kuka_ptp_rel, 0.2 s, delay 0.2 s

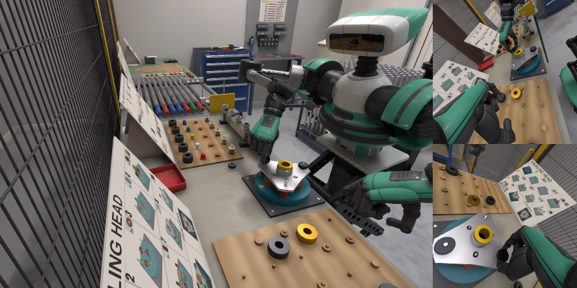R joints 107 32 -90 118 68 -66 52, 449 53 87, 0 -1 -100, 76 64 0, 11, tips 15 28 124, 15 66 125, 7 43 66, -10 41 58, -21 40 53. L joints 59 101 -38 106 129 -74 -53, 415 389 144, 0 0 -100, -50 86 0, 23, tips 16 -20 106, 17 -73 107, 6 -44 74, -10 -40 67, -22 -39 60. Torso joints 191. Base. Camera 805 591 480, -29 -83 -48, -95 32 1

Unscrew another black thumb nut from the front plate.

R: PTP_REL {A1 0.09, A2 0.17, A3 0.12, A4 -0.05, A5 0.39, A6 -0.05, A7 -0.59}
R: GRIP(0.0)
R: SET_little({little_x -0.4, little_y 0.9, little_z -1.0})
L: PTP_REL {A1 -0.02, A2 -0.11, A3 0.12, A4 0.05, A5 -0.14, A6 -0.04, A7 0.18}
L: GRIP(23.5)
